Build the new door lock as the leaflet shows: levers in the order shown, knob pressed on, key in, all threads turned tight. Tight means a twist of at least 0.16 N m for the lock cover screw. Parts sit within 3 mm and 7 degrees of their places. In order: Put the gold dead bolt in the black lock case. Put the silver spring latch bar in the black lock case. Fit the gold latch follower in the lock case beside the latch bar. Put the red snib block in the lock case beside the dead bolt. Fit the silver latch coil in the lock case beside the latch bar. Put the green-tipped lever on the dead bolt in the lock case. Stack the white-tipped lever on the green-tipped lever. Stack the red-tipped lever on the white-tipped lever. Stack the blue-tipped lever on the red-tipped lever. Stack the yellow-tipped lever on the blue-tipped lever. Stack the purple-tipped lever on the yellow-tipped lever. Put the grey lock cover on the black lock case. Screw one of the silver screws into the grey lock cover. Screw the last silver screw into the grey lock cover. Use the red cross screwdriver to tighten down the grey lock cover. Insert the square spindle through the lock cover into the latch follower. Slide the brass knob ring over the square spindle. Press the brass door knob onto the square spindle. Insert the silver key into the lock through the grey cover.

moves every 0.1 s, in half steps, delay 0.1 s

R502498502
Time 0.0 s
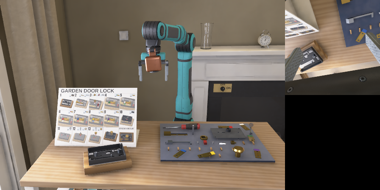C519 R507591559500600500600500491110

E490503
E466510
E432521
E398532
E374539
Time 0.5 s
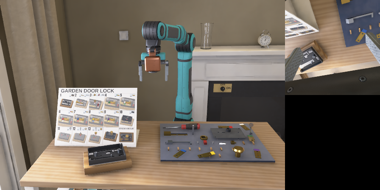C519 R507591559500600500600500491110

E365541
E374538
E400531
E436520
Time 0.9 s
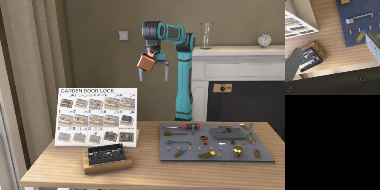C519 R507591559500600500600500491110

hold
hold
hold
hold
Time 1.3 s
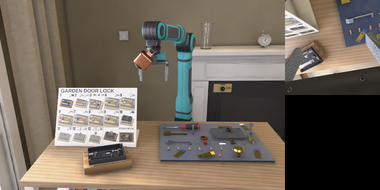C519 R507591559500600500600500491110

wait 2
E503500
E519505
E548514
E583525
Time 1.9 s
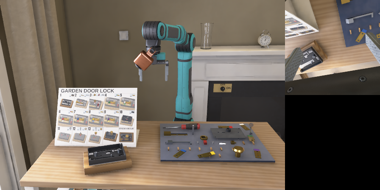C519 R507591559500600500600500491110

E612534
E626539
E622537
E600530
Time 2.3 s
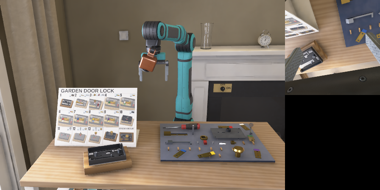C519 R507591559500600500600500491110

E564519
hold
hold
hold
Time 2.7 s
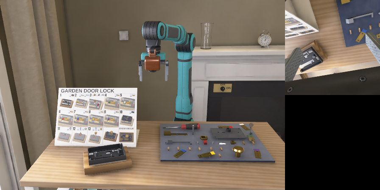C519 R507591559500600500600500491110

hold
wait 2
R502478502
R508456503498500500490
R532434503496500500500
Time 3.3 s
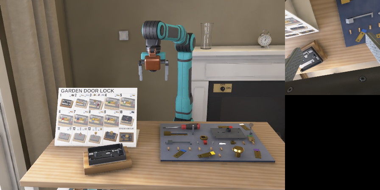C519 R507590559500600500600500491109

R564426502494498501489
R603434503494498501500
R631452502492498501491
R647472504492498501500
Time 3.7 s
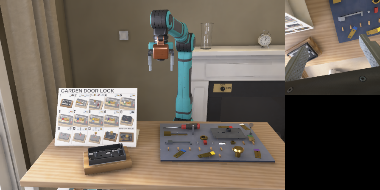C519 R519578559499600497600500492081

R653484503492498501500
R653492502492498499500
R653498503490498499500
R653504503490498499500
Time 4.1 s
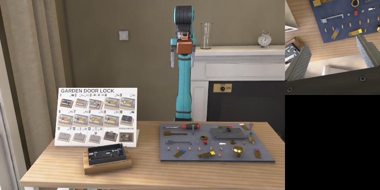C519 R545576559498600492600501493080

R651510503490498499500
R638516503
R618526502494500498500
R580532503
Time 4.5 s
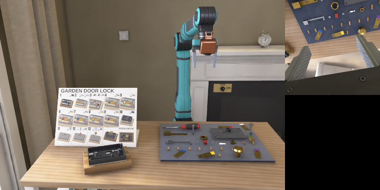C519 R567577559498599488600501494080

R544534503498500498500
R516524503
R504512502
hold
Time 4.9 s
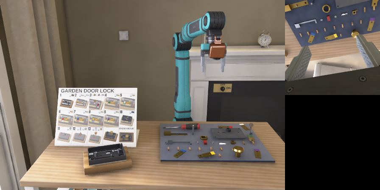C519 R578583559498599486600501494080

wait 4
R498496504
hold
hold
R500498504
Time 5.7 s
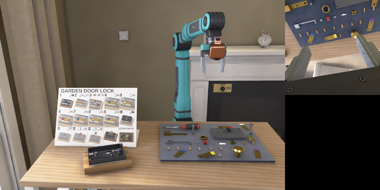C519 R578583559499599486600500494080

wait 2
R488514505
R474532506500500500490
R450562509502500500500
R433586512504500500481
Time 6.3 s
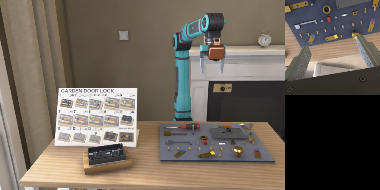C519 R576585560499599486600500494079

R419604515506500500500
R411612518506500500490
R409616518506500500500
R409616518506500500500
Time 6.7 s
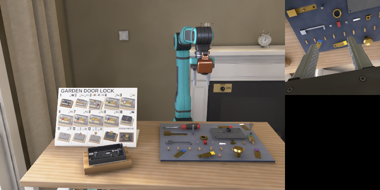C519 R566600561499599489600500494051

R411616518508500502500
R411616518508500502500
R411618518508500502500
R413618517506500502497
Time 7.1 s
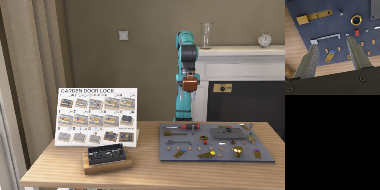C519 R550620564500600493600499494050

R415618515506502502497
R417618515506502502500
R427612513506500502500
R443602512
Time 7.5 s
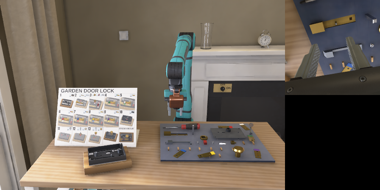C519 R533644567500600498600500493047

R465578508
R482554505
R494528502
R498512500500500500500
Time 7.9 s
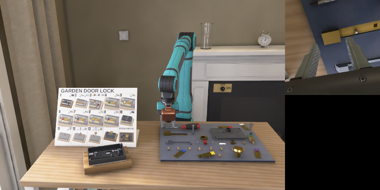C519 R525659568500600500600500494047

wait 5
R502498502
hold
hold
hold
